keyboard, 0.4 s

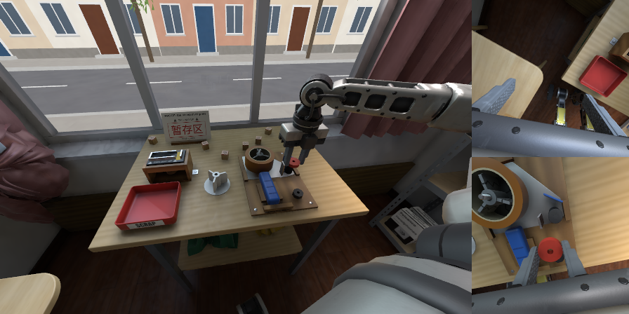R 179 320 365, 0 100 1, 99 0 13, 37. L -460 154 187, 0 100 0, 91 0 42, 110. Base. Head -25 40. Camera 427, 0 64 77, 100 0 0

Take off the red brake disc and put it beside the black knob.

R> d7 f59 s6 x10
